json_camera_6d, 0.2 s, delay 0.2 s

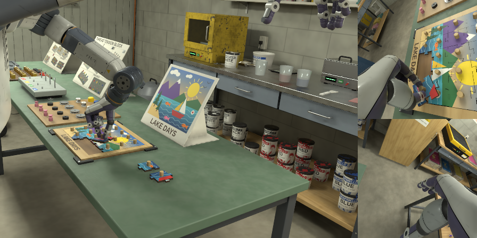R 205 -171 605, -7 95 31, 96 -1 27, 96, tips 15 -12 123, 21 106 124, 4 106 125, -13 107 122, -28 104 102. L -249 49 1137, -7 95 29, 91 18 -38, 1, tips 15 -34 124, 17 -55 125, 7 -45 63, -10 -42 56, -22 -42 51. Camera 478, 7 -95 -31
{"right": {"position": [0.205, -0.171, 0.605], "rotation": [-0.257, -0.317, 0.913, 0.964, -0.012, 0.267], "gripper": 0.096, "thumb": [0.015, -0.012, 0.123], "index": [0.021, 0.106, 0.124], "middle": [0.004, 0.106, 0.125], "ring": [-0.013, 0.107, 0.122], "little": [-0.028, 0.104, 0.102]}, "left": {"position": [-0.249, 0.049, 1.137], "rotation": [0.414, -0.239, 0.878, 0.908, 0.183, -0.378], "gripper": 0.001, "thumb": [0.015, -0.034, 0.124], "index": [0.017, -0.055, 0.125], "middle": [0.007, -0.045, 0.063], "ring": [-0.010, -0.042, 0.056], "little": [-0.022, -0.042, 0.051]}}

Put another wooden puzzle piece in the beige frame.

{"right": {"position": [0.204, -0.171, 0.605], "rotation": [-0.257, -0.317, 0.913, 0.964, -0.012, 0.267], "gripper": 0.096, "thumb": [0.015, -0.012, 0.123], "index": [0.021, 0.106, 0.124], "middle": [0.004, 0.106, 0.125], "ring": [-0.013, 0.107, 0.122], "little": [-0.028, 0.104, 0.102]}, "left": {"position": [-0.318, 0.033, 1.192], "rotation": [0.834, -0.103, 0.543, 0.547, 0.293, -0.784], "gripper": 0.000, "thumb": [0.016, -0.045, 0.120], "index": [0.018, -0.045, 0.122], "middle": [0.007, -0.045, 0.063], "ring": [-0.011, -0.042, 0.056], "little": [-0.021, -0.042, 0.051]}}
